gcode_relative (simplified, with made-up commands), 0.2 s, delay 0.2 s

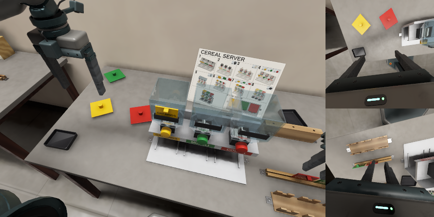R 416 -390 152, 3 1 -100, 34 94 2, 35. L 432 349 318, 0 0 -100, 1 -100 0, 114. Base. Camera 130 19 637, 64 16 -75, 24 -97 0

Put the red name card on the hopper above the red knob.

T1 G91 G1 X2.2 Y-6.2 Z-12.8 A-0.1 B-0.1 C2.4 S34.8
T2 G91 G1 X0.1 Y-0.3 Z0.1
